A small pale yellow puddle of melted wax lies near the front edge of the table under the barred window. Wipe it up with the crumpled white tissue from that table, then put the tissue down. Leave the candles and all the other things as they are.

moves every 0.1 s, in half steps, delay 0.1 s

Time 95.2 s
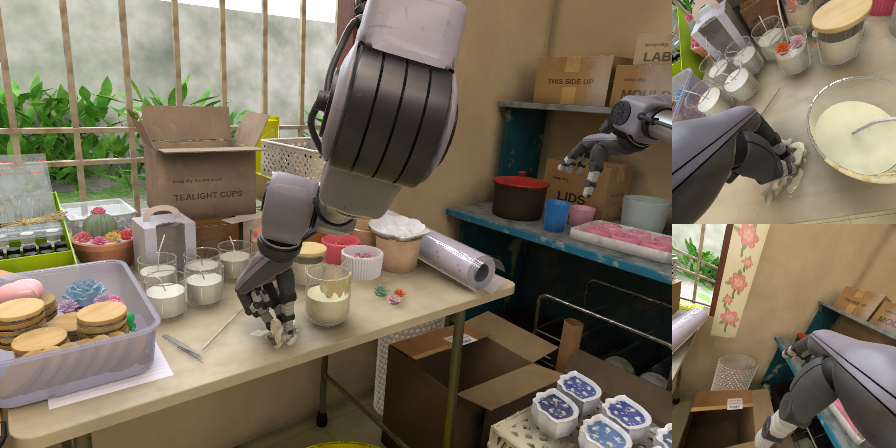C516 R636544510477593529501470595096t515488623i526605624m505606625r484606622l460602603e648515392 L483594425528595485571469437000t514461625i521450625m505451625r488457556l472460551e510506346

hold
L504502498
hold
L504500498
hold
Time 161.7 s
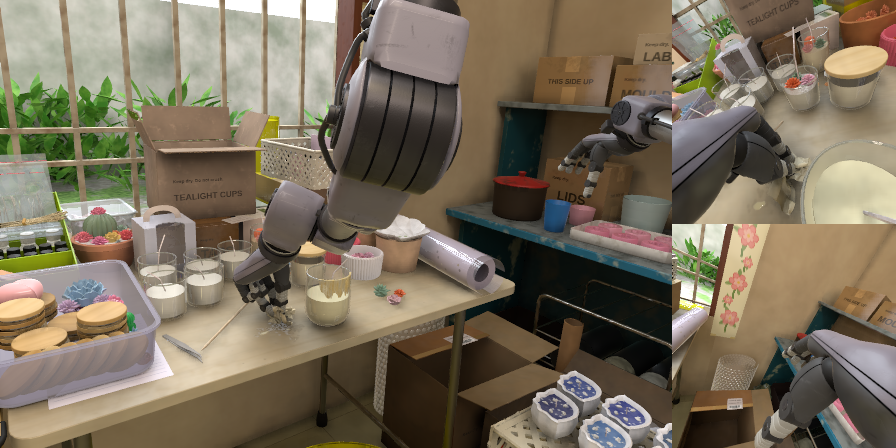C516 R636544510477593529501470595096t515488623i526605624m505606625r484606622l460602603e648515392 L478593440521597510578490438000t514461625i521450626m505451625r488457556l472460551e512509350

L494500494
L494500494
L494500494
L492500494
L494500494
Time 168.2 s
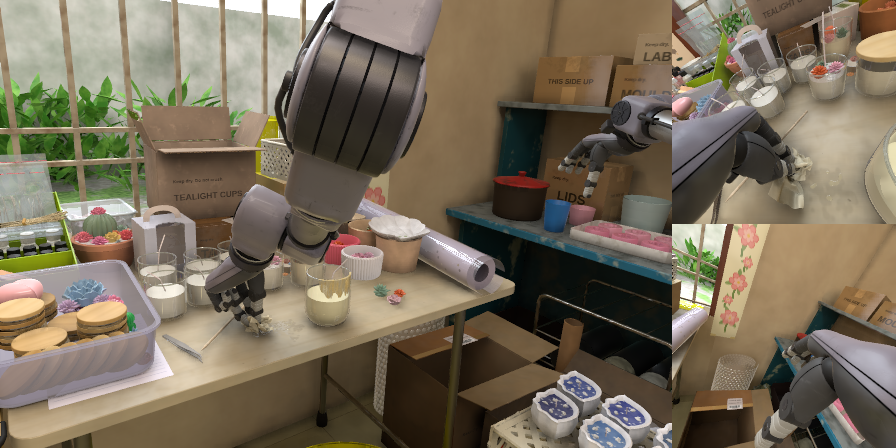C516 R636544510477593529501470595096t515488623i526605624m505606625r484606622l460602603e648515392 L469593431521597510578490438000t514461625i521450626m505451625r488457556l472460551e503504344

L498500498
hold
hold
L500502498
hold
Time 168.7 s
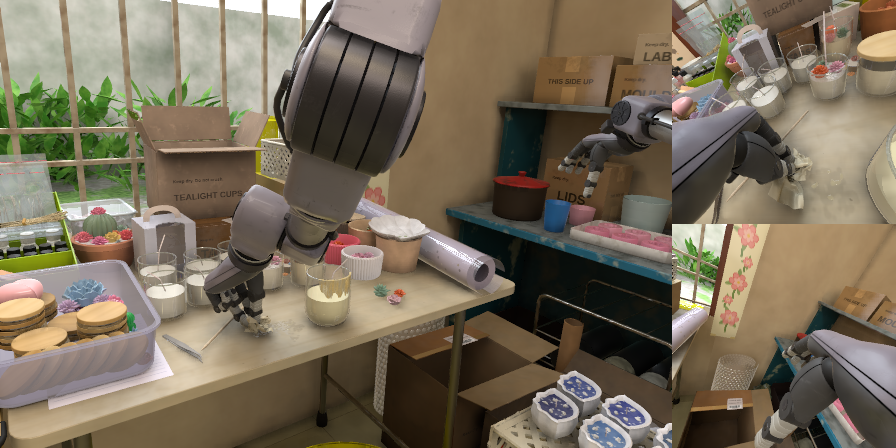C516 R636544510477593529501470595096t515488623i526605624m505606625r484606622l460602603e648515392 L469593431521597510578490438000t514461625i521450626m505451625r488457556l472460551e503503344

hold
hold
hold
L500500494
L502500492
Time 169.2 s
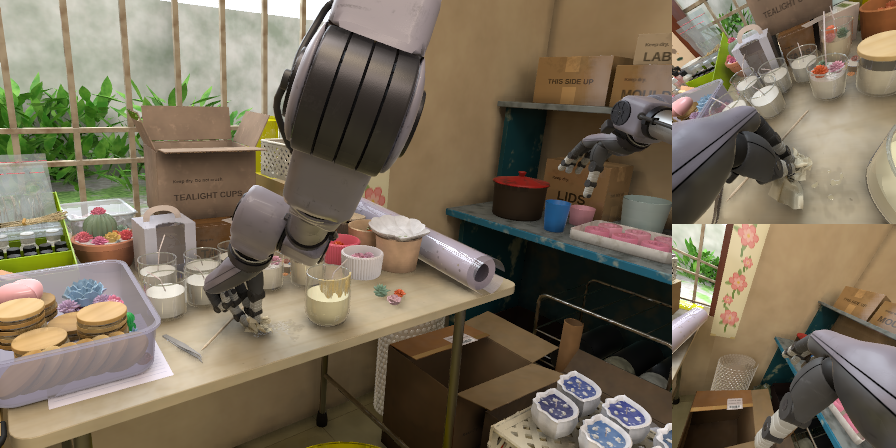C516 R636544510477593529501470595096t515488623i526605624m505606625r484606622l460602603e648515392 L469593430521597510578490438000t514461625i521450626m505451625r488457556l472460551e503503344

L501500490
L504500492
L504498492
L504498494
L504500494
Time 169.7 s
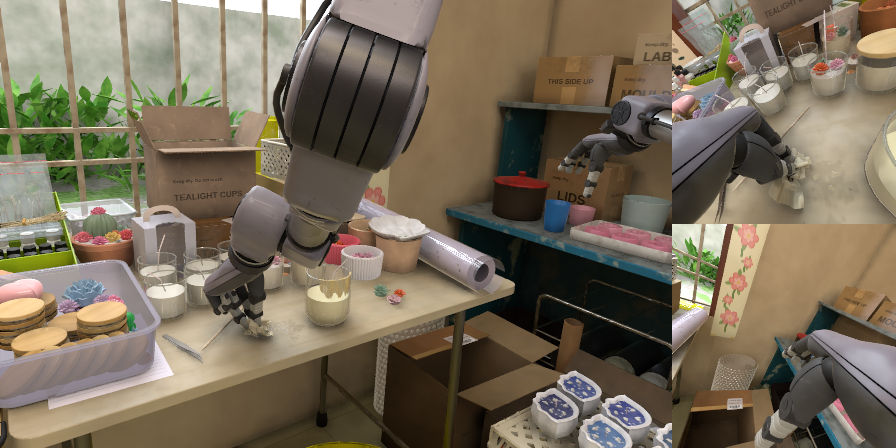C516 R636544510477593529501470595096t515488623i526605624m505606625r484606622l460602603e648515392 L469593428520597510578490438000t514461625i521450626m505451625r488457556l472460551e503502342

L504500494
L504500494
L504500494
L504500494
L506500494
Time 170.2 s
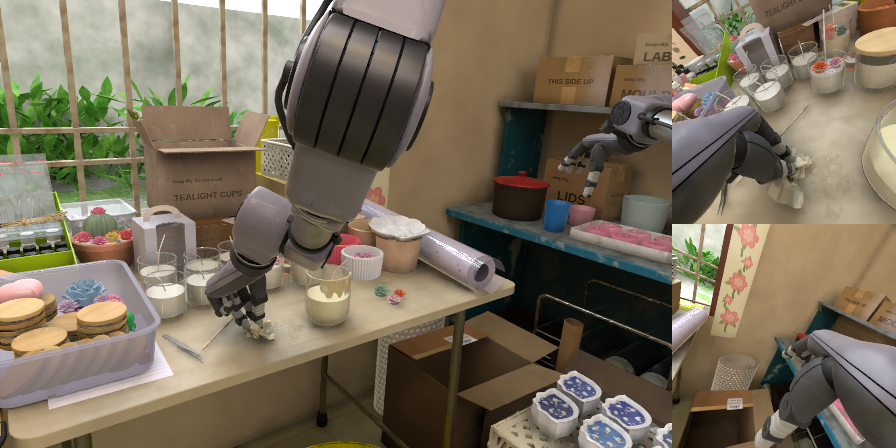C516 R636544510477593529501470595096t515488623i526605624m505606625r484606622l460602603e648515392 L470593426521597510578490439000t514461625i521450626m505451625r488457556l472460551e504502341

L506500494
L506500494
L506500494
L506500496
L504500498
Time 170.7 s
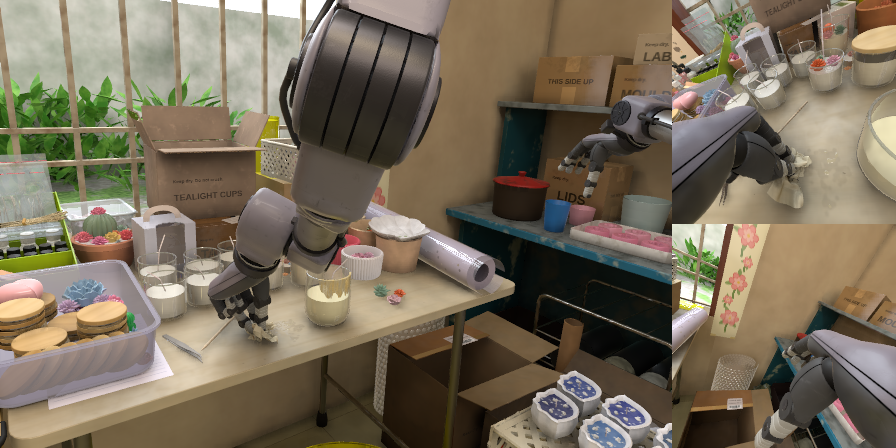C516 R636544510477593529501470595096t515488623i526605624m505606625r484606622l460602603e648515392 L472593425521597510578490439000t514461625i521450626m505451625r488457556l472460551e505501339

hold
hold
hold
hold
L502500502
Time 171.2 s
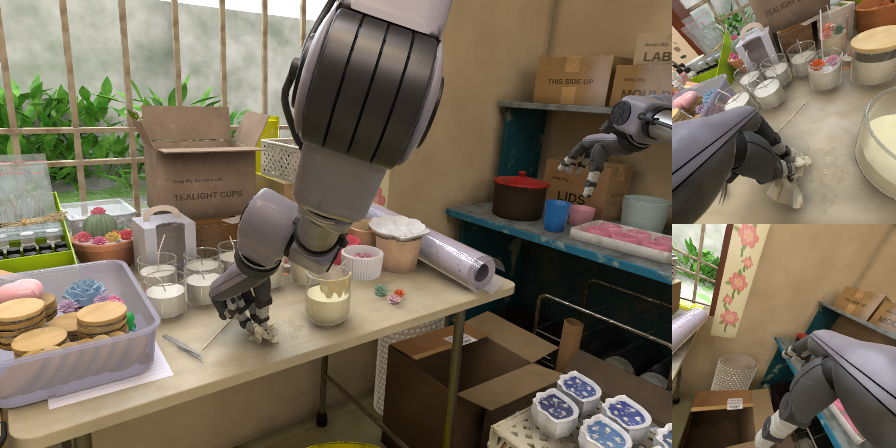C516 R636544510477593529501470595096t515488623i526605624m505606625r484606622l460602603e648515392 L472593424521597510578490439000t514461625i521450626m505451625r488457556l472460551e505501339

hold
L502500502
L502500500
L502500500
L502500500
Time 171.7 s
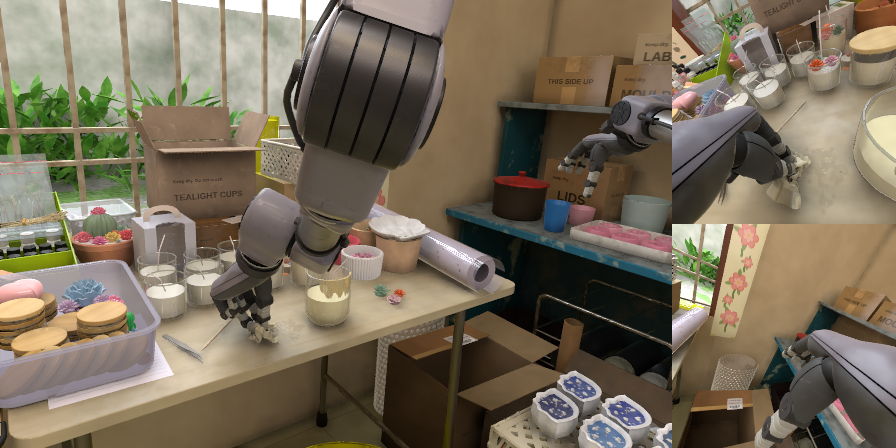C516 R636544510477593529501470595096t515488623i526605624m505606625r484606622l460602603e648515392 L473593425521597510578490438000t514461625i521450626m505451625r488457556l472460551e505501339

L502500502
L502500502
L502500502
hold
L502500500
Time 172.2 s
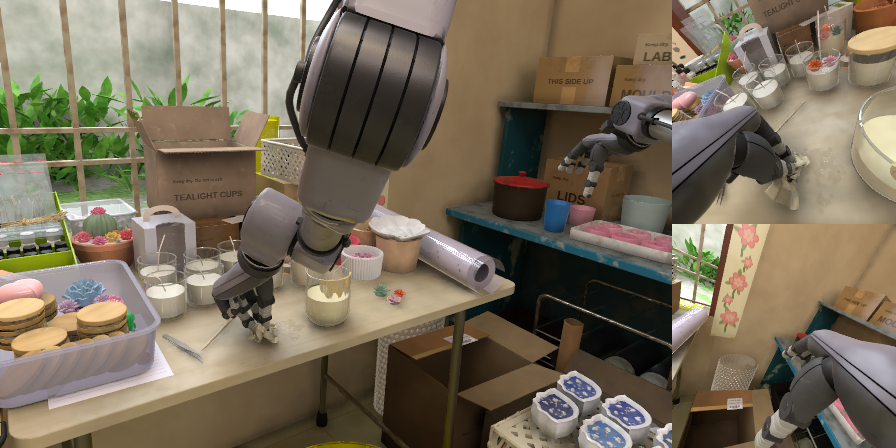C516 R636544510477593529501470595096t515488623i526605624m505606625r484606622l460602603e648515392 L473593425521597510578490438000t514461625i521450626m505451625r488457556l472460551e506502339

L502500500
L502500502
L502500502
hold
L502500500
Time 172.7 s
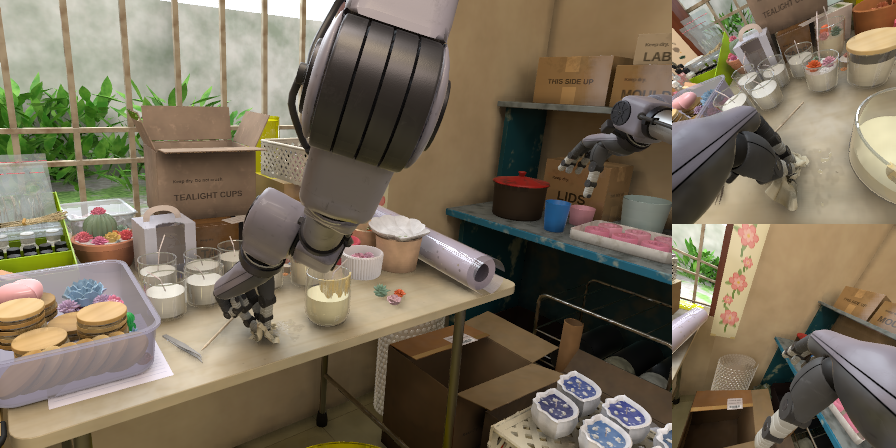C516 R636544510477593529501470595096t515488623i526605624m505606625r484606622l460602603e648515392 L474593425521597510578490438000t514461625i521450626m505451625r488457556l472460551e506502339

L502500500
L502500502
L502500502
hold
L502500500
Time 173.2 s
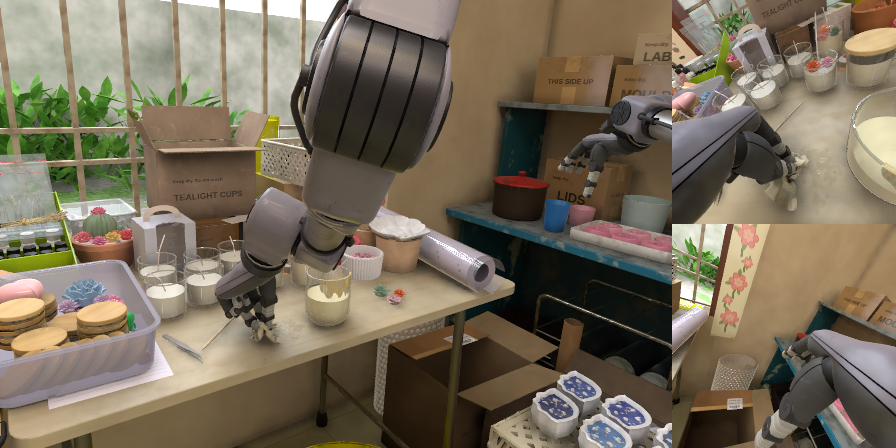C516 R636544510477593529501470595096t515488623i526605624m505606625r484606622l460602603e648515392 L474593426521597510578490438000t514461625i521450626m505451625r488457556l472460551e507502339

hold
L502500502
hold
L502500502
hold
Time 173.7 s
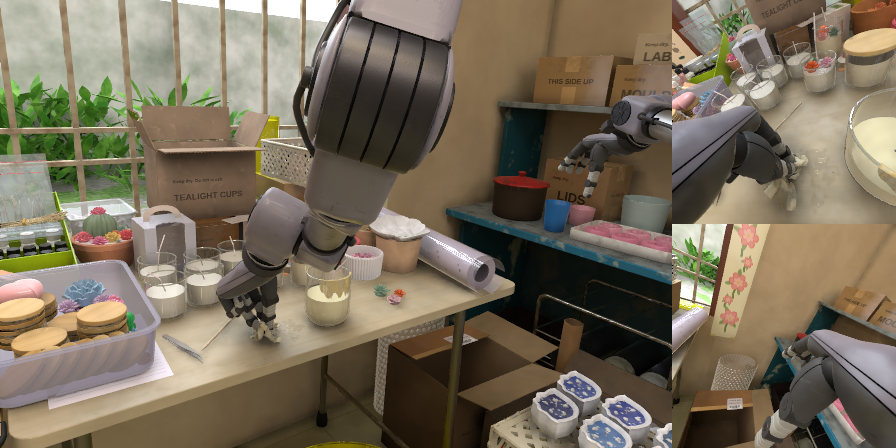C516 R636544510477593529501470595096t515488623i526605624m505606625r484606622l460602603e648515392 L475593426521597510578490438000t514461625i521450626m505451625r488457556l472460551e507502340

hold
L502500502
hold
hold
L502500500
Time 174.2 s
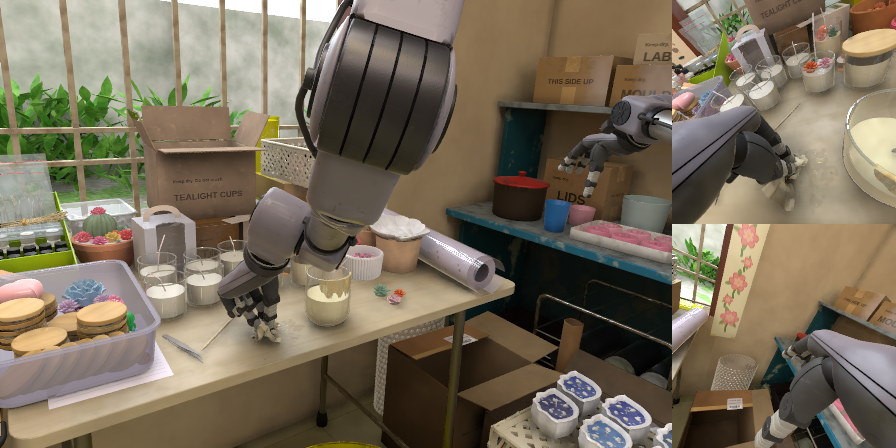C516 R636544510477593529501470595096t515488623i526605624m505606625r484606622l460602603e648515392 L475593426521597510578490438000t514461625i521450626m505451625r488457556l472460551e508502340

hold
L502500502
hold
L502500502
hold
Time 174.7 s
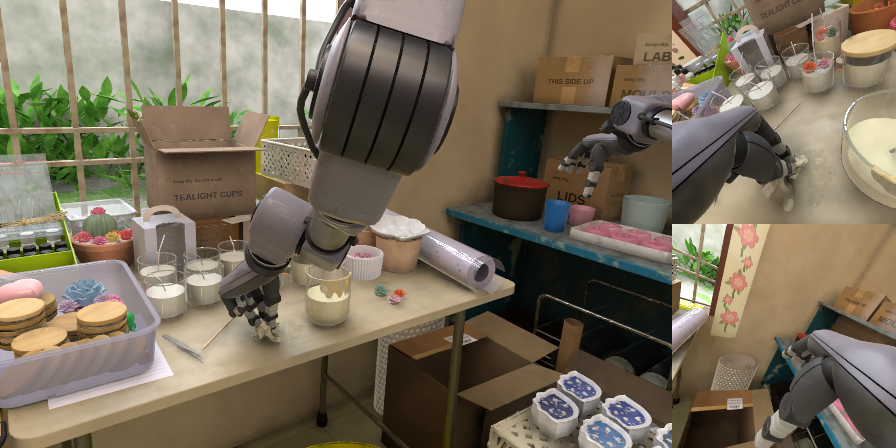C516 R636544510477593529501470595096t515488623i526605624m505606625r484606622l460602603e648515392 L476593427521597510578490438000t514461625i521450626m505451625r488457556l472460551e508503340

L502500502
hold
L502500502
hold
hold
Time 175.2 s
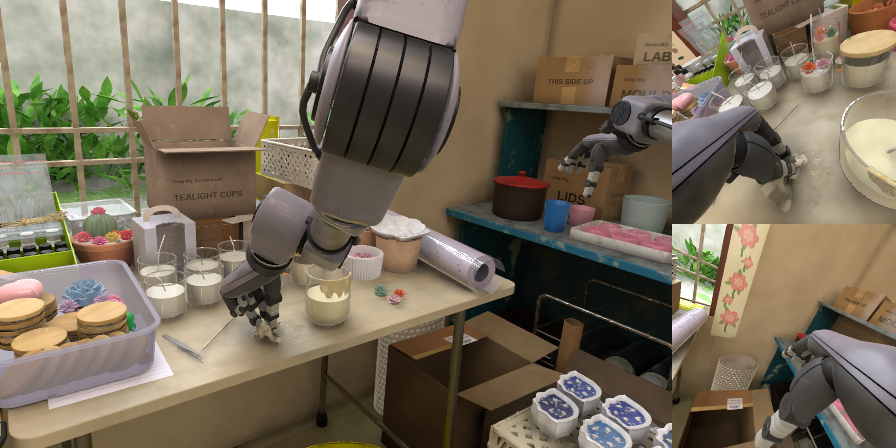C516 R636544510477593529501470595096t515488623i526605624m505606625r484606622l460602603e648515392 L476593427521597510578490438000t514461625i521450626m505451625r488457556l472460551e508503340

L502500500
L502500502
L502500502
hold
hold
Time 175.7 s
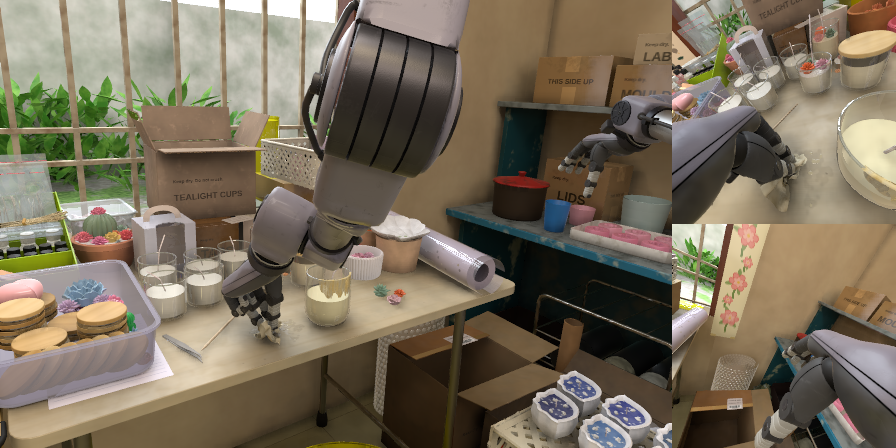C516 R636544510477593529501470595096t515488623i526605624m505606625r484606622l460602603e648515392 L476593427521597510578490438000t514461625i521450626m505451625r488457556l472460551e509503340

hold
L502500502
hold
L502500502
L502500502
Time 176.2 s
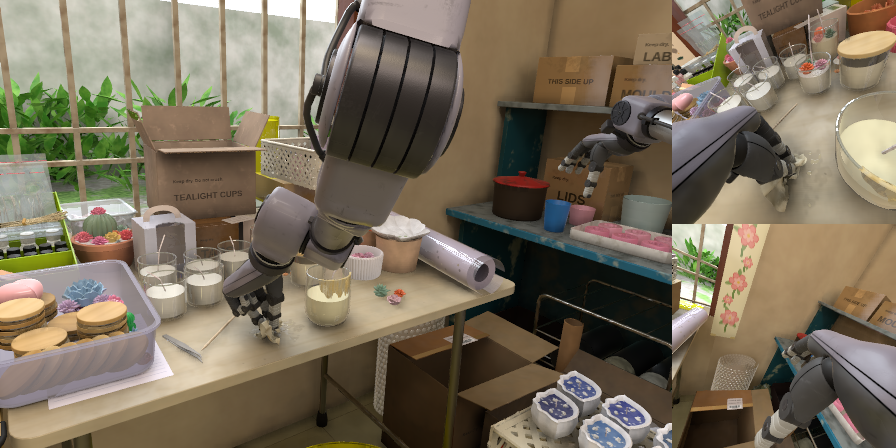C516 R636544510477593529501470595096t515488623i526605624m505606625r484606622l460602603e648515392 L477593427521597510578490438000t514461625i521450626m505451625r488457556l472460551e509503340

L502500502
L502500502
L502500502
L502500502
L502500502
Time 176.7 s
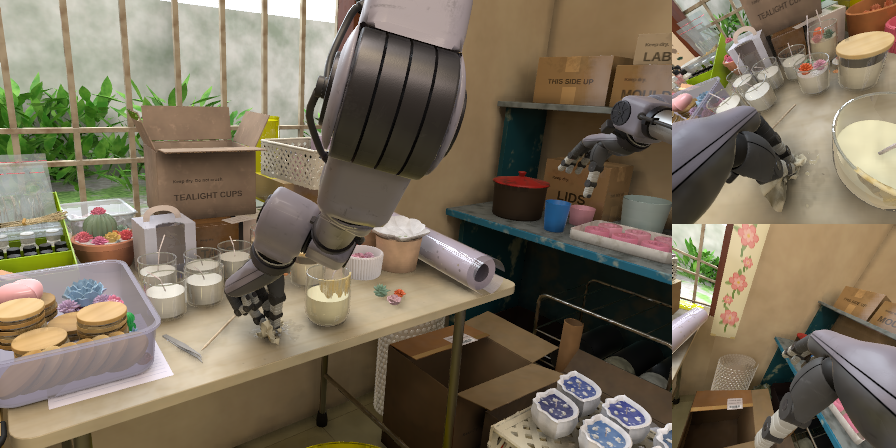C516 R636544510477593529501470595096t515488623i526605624m505606625r484606622l460602603e648515392 L477593428521597510578490438000t514461625i521450626m505451625r488457556l472460551e510503341

hold
L502500502
hold
L502500502
L502500500
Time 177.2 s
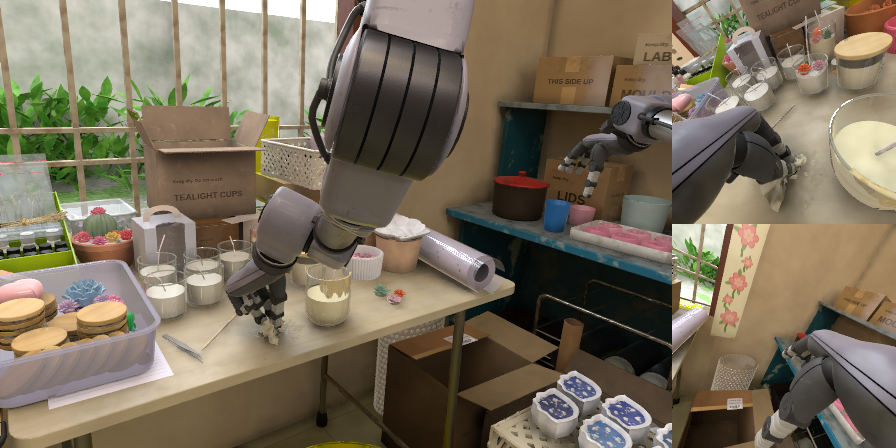C516 R636544510477593529501470595096t515488623i526605624m505606625r484606622l460602603e648515392 L478593428521597510578490438000t514461625i521450626m505451625r488457556l472460551e510504341

L504500502
hold
hold
L502498502
hold
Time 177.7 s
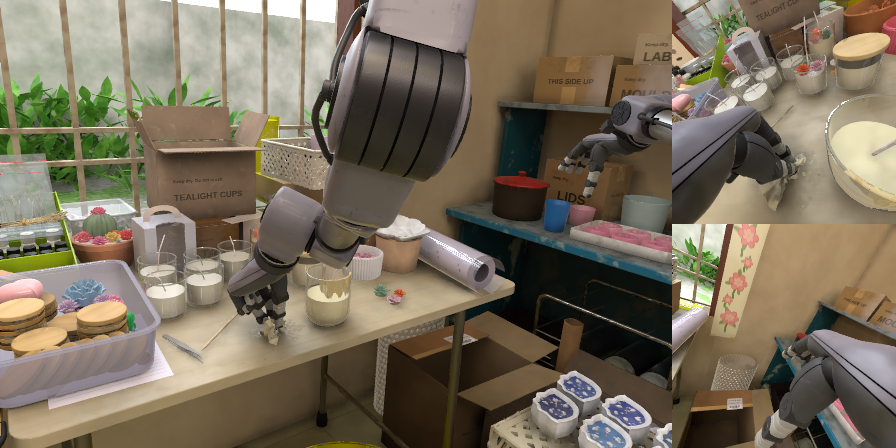C516 R636544510477593529501470595096t515488623i526605624m505606625r484606622l460602603e648515392 L478593429520597510578490438000t514461625i521450626m505451625r488457556l472460551e511504341

L502500502
hold
L502500502
hold
L502500502
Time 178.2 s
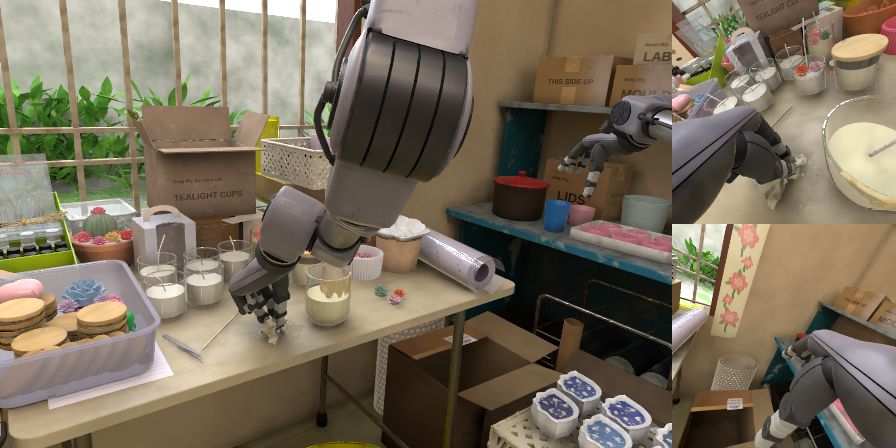C516 R636544510477593529501470595096t515488623i526605624m505606625r484606622l460602603e648515392 L479593429521597510578490439000t514461625i521450626m505451625r488457556l472460551e511504341

L502500502
hold
L502500500
L502500500
L504500502
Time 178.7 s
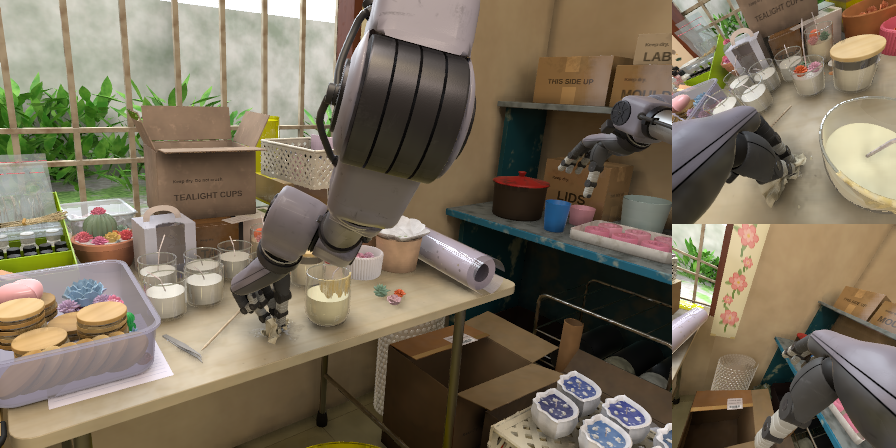C516 R636544510477593529501470595096t515488623i526605624m505606625r484606622l460602603e648515392 L479593429521597510578490438000t514461625i521450626m505451625r488457556l472460551e512504342

hold
L502500502
hold
L502500502
hold
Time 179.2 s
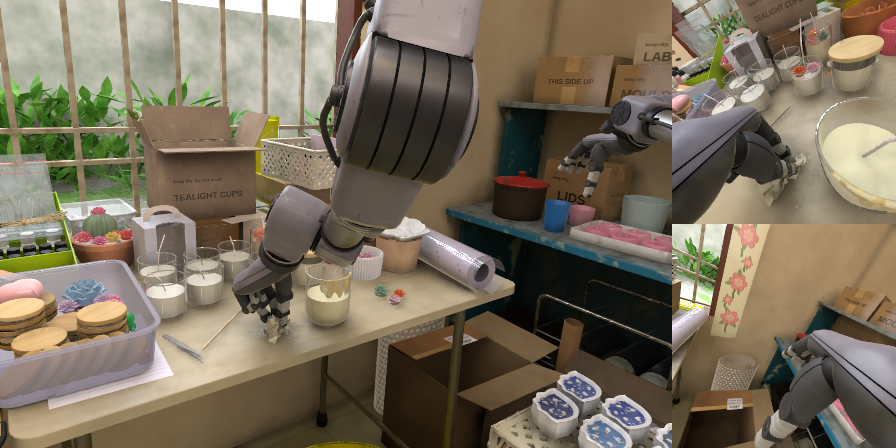C516 R636544510477593529501470595096t515488623i526605624m505606625r484606622l460602603e648515392 L480593430521597510578490438000t514461625i521450626m505451625r488457556l472460551e512505342

L502500502
hold
L502500502
hold
L502500502
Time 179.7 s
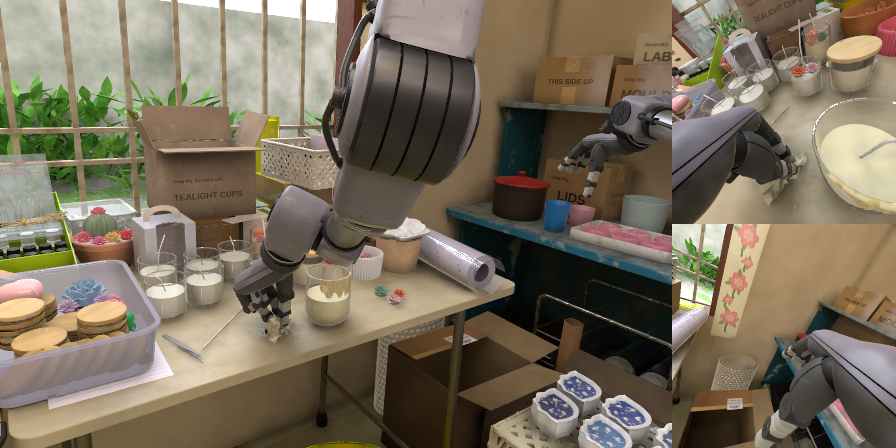C516 R636544510477593529501470595096t515488623i526605624m505606625r484606622l460602603e648515392 L481593430521597510578490438000t514461625i521450626m505451625r488457556l472460551e513505342

L502500502
hold
L502498502
hold
L504500500
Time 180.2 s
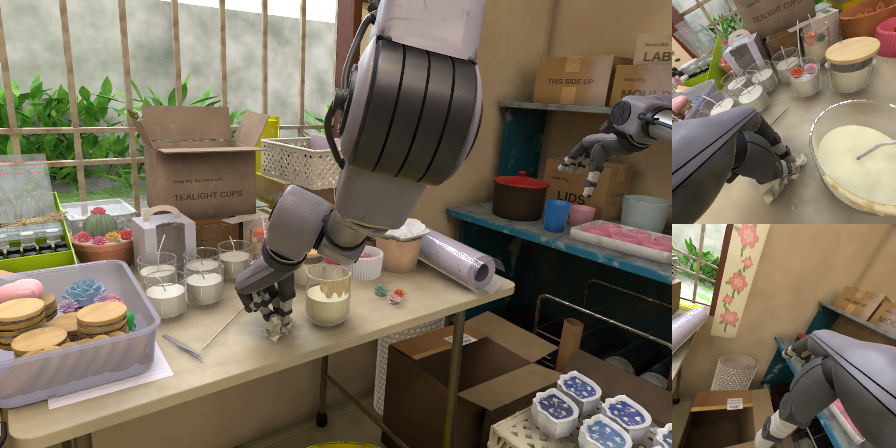C516 R636544510477593529501470595096t515488623i526605624m505606625r484606622l460602603e648515392 L481593431521597510578490438000t514461625i521450626m505451625r488457556l472460551e513505342

hold
L502500502
hold
L502500502
hold
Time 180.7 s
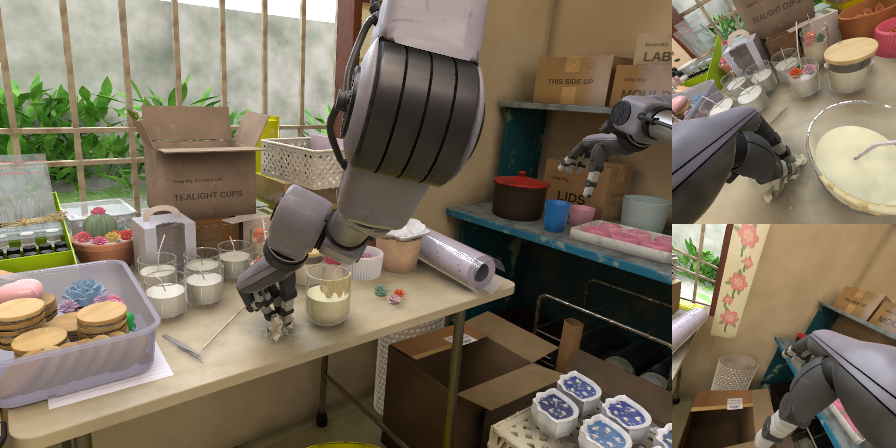C516 R636544510477593529501470595096t515488623i526605624m505606625r484606622l460602603e648515392 L482593431521597510578490438000t514461625i521450626m505451625r488457556l472460551e514505342

hold
hold
L500488500
L498476498
L485464491494502498500
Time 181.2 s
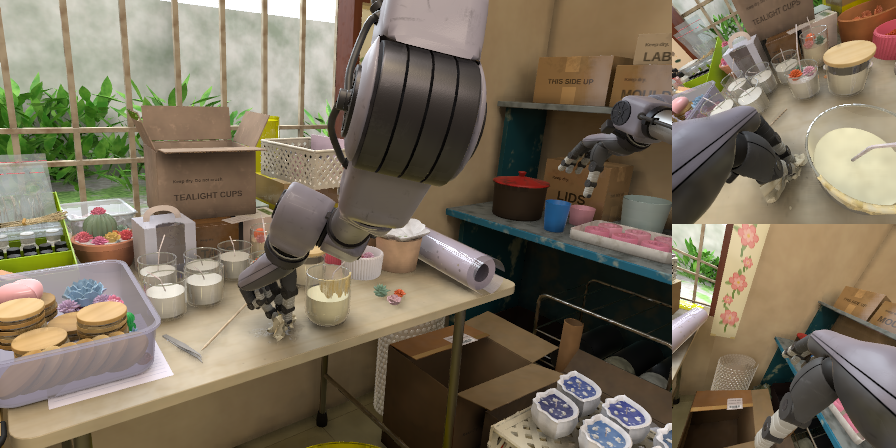C516 R636544510477593529501470595096t515488623i526605624m505606625r484606622l460602603e648515392 L482591431520597510578490438000t514461625i521450626m505451625r488457556l472460551e514505342

L473456480490504497500
L454470465482506493500
L441492451475508491500
L439500449476510493500
L447502457480508495500
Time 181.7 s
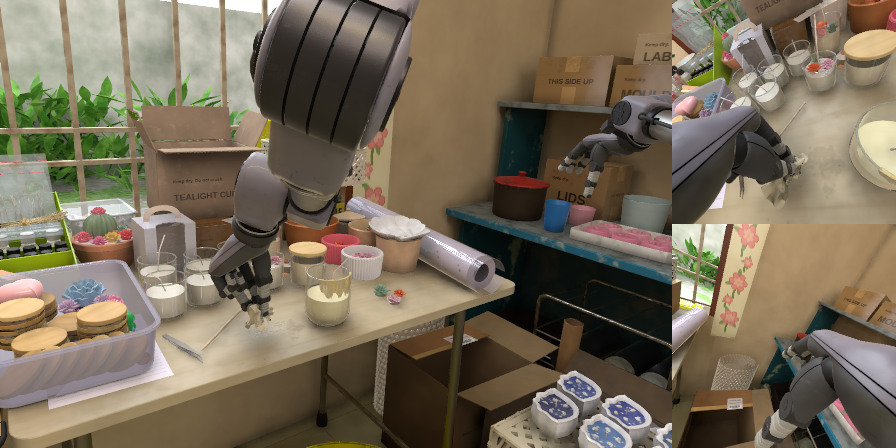C516 R636544510477593529501470595096t515488623i526605624m505606625r484606622l460602603e648515392 L472585422526597495574477437000t514461625i521450626m505451625r488457556l472460551e499498337

L464502468486504495500
L477502481490502497500
L487500491
L496500498498502500500
hold
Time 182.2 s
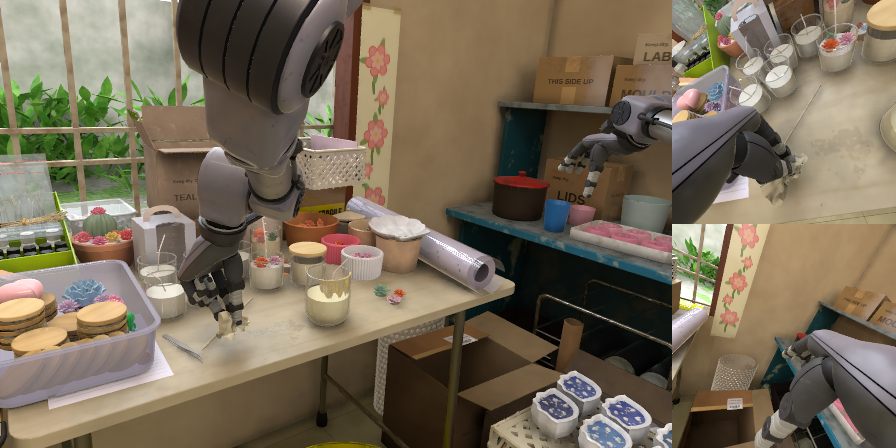C516 R636544510477593529501470595096t515488623i526605624m505606625r484606622l460602603e648515392 L464585415528595485571469437000t514461625i521450626m505451625r488457556l472460551e487491337

hold
hold
hold
L510504495
L516512491
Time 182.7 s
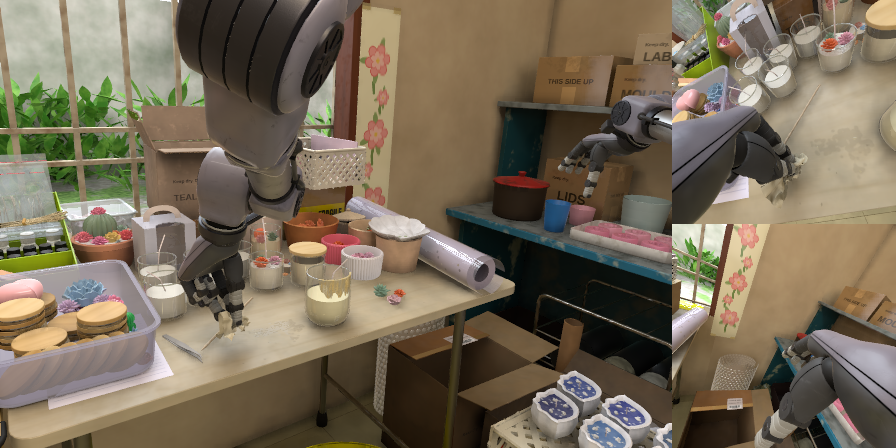C516 R636544510477593529501470595096t515488623i526605624m505606625r484606622l460602603e648515392 L465585415528595485571469437000t514461625i521450626m505451625r488457556l472460551e487491337

L518522491500498502500
L512530493
L506530498
L502524500
L500512500
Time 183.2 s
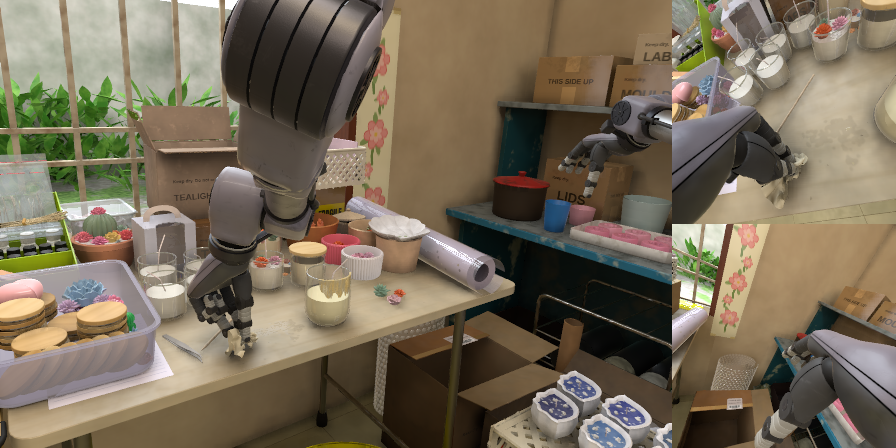C516 R636544510477593529501470595096t515488623i526605624m505606625r484606622l460602603e648515392 L468591413528595485572469438000t514461625i521450626m505451625r488457556l472460551e493496338

hold
hold
hold
hold
Lt503479492i499509496m500507496
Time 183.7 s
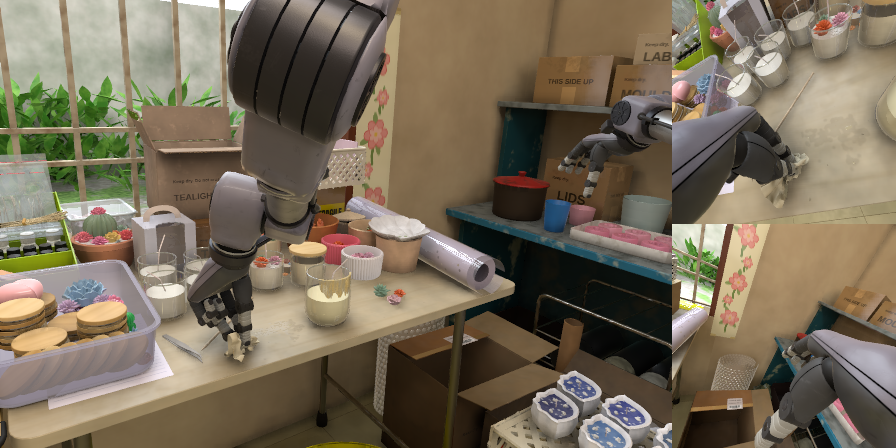C516 R636544510477593529501470595096t515488623i526605624m505606625r484606622l460602603e648515392 L468592413528595485572469438000t514461625i521450626m505451625r488457556l472460551e494497338

Lt502491496i500499500m500497499r500501503l500501503
Lt501509499i501484501m500483500r500501505l501502506
Lt501519499i502476500m500475501r500502509l500501506
Lt500522500i502479500m500479501r500502507l500501505
Lt500513500i501485499l500501504
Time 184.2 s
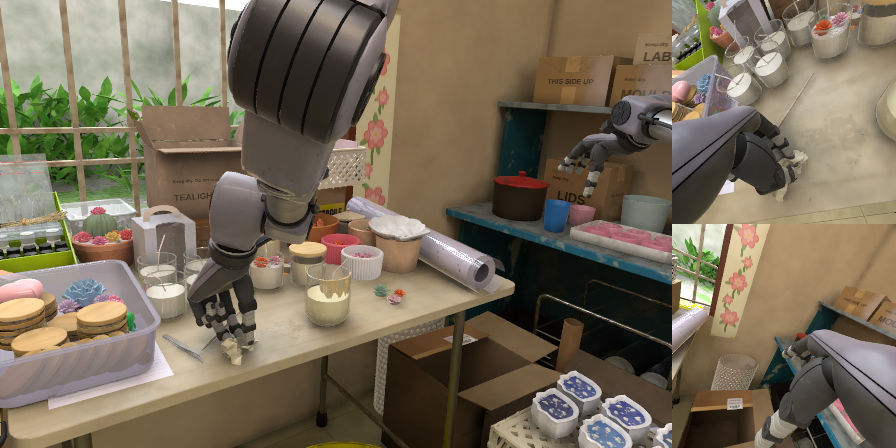C516 R636544510477593529501470595096t515488623i526605624m505606625r484606622l460602603e648515392 L468592413528595485572469438025t515473625i522435626m505432625r489459563l473462557e494497338

Li501489499m500494500
Li501490499m500495500l500500501
Li501492500m500495501
hold
L500500500i501494501
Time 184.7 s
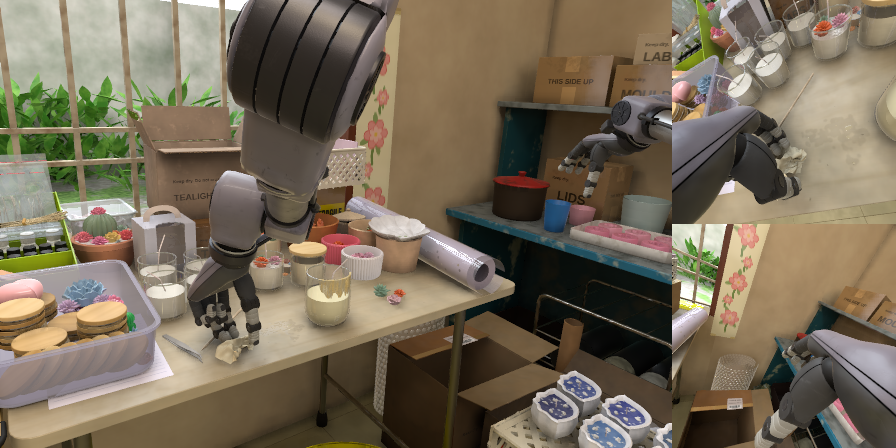C516 R636544509477593529501470595096t515488623i526605624m505606625r484606622l460602603e648515392 L468592413527595485572469438041t515482624i523424624m505426624r489460566l473462560e494496338

L500492500500502500500
L498480498i500496501m500496501
L498464498i500502500m500500501
L498452502i500505500m500502500
L496444508502500500500i500505500
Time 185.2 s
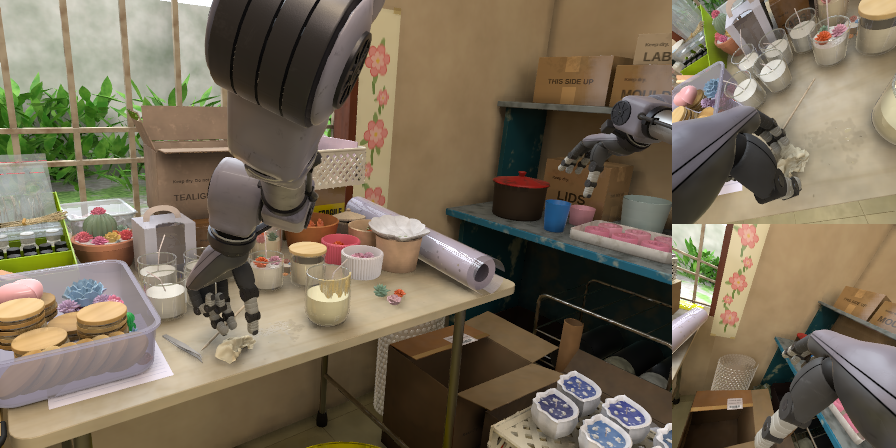C516 R636544510477593529501470595096t515488623i526605624m505606625r484606622l460602603e648515392 L468586413527595485571470437045t515482624i523421625m505422626r489460566l473462560e491493336

L495438514504500502500m500502499
L493430524504500506500
L492430533506500508500
L490438533506500508500
L492450527506500506500
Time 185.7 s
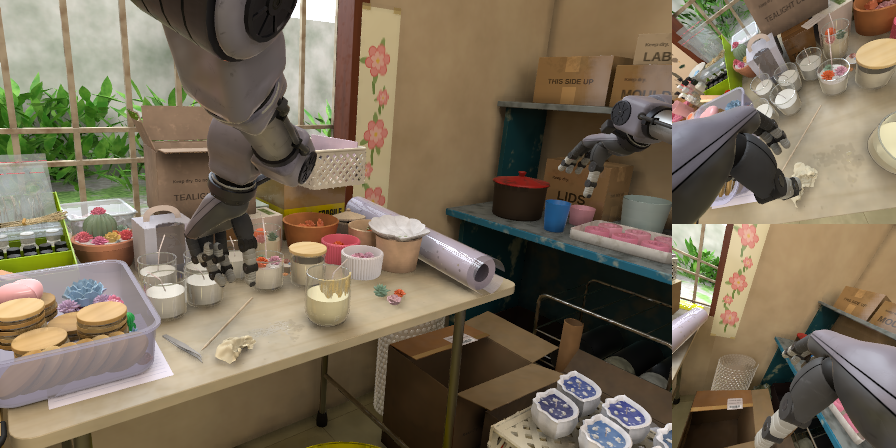C516 R636544510477593529501470595096t515488623i526605624m505606625r484606622l460602603e648515392 L466569419523597489573476436042t515482624i523425625m505425625r489460566l473462560e480483333

L495466518
L499480510502500502500
L498492504
L500498502
hold
